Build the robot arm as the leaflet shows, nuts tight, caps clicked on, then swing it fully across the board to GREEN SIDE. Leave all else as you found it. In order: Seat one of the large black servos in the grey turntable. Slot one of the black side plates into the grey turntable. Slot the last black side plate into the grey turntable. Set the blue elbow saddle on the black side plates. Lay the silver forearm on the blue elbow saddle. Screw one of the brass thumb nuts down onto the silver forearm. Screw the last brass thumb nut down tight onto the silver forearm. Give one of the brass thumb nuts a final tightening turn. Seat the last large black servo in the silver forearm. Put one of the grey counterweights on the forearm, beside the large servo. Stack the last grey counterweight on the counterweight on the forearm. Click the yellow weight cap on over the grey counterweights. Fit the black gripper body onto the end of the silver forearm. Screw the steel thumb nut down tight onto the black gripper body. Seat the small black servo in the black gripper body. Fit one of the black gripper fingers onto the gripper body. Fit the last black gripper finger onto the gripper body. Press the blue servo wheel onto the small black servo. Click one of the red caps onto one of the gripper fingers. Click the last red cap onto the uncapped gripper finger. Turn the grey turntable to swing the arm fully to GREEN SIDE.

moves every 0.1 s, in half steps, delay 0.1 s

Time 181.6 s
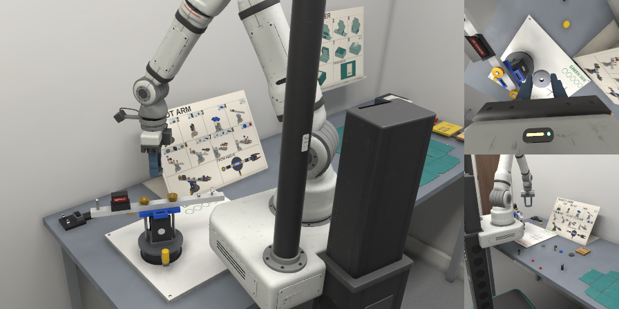C527 R451654526499600502505498600037e508524503

R416456414498496499500
R416458414497496501500
R416462414499496502500
R420472416499496502500
R435512433
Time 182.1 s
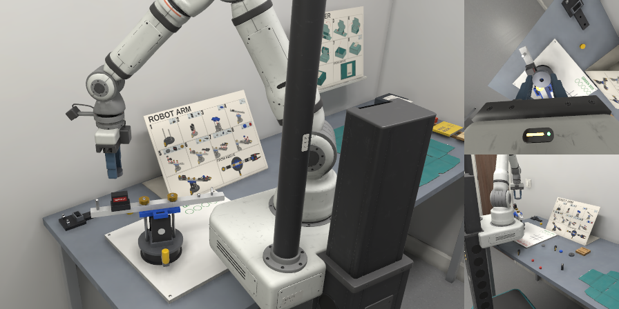C527 R430643503499600502501498600037e502525493

R457552455500498500500
R477560479500498500500
R492544493
R501522498
hold
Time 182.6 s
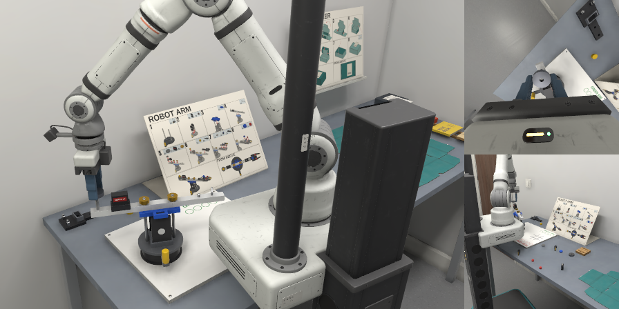C527 R422653495499600501500499600037e491531489

hold
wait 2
R500504500
R499510502498500499500
R499512502
R500514500
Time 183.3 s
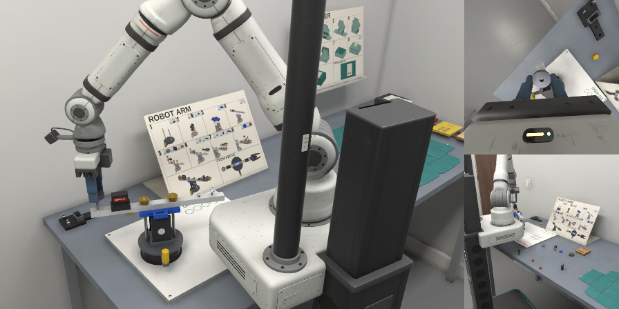C527 R422654495499600501500499600037e490532490

R501516498
R500522500
R500526500
R502526501
R500522500
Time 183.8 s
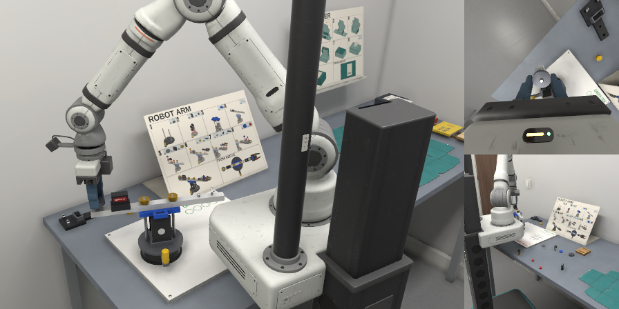C527 R421660495500600501500499600037e487535490

R500518500
hold
R500500500
hold
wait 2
R502500501500500500515
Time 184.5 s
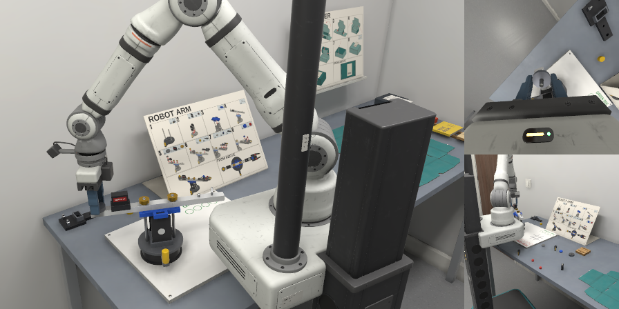C527 R421663495499600501500499600037e485536490

hold
hold
hold
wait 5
R501498498
R501486498
